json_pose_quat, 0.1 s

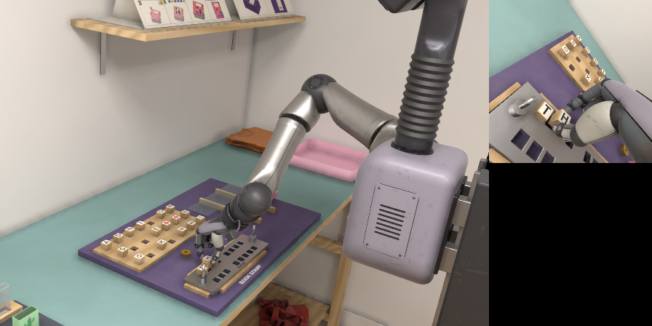R 449 -55 64, -1 0 -100, 100 -2 -1, 7, tips 13 26 104, 14 52 106, 6 38 53, -9 36 47. Base. Camera -90 898 726, 41 -84 -36, -87 -48 11
{"arm": {"position": [0.449, -0.055, 0.064], "rotation": [0.001, -0.716, -0.698, 0.002], "gripper": 0.007, "thumb": [0.013, 0.026, 0.104], "index": [0.014, 0.052, 0.106], "middle": [0.006, 0.038, 0.053], "ring": [-0.009, 0.036, 0.047]}, "base": [0.000, 0.000, 0.000]}

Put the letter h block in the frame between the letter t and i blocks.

{"arm": {"position": [0.449, -0.056, 0.049], "rotation": [0.001, -0.718, -0.696, 0.002], "gripper": 0.000, "thumb": [0.013, 0.029, 0.103], "index": [0.014, 0.049, 0.105], "middle": [0.006, 0.037, 0.053], "ring": [-0.009, 0.037, 0.047]}}
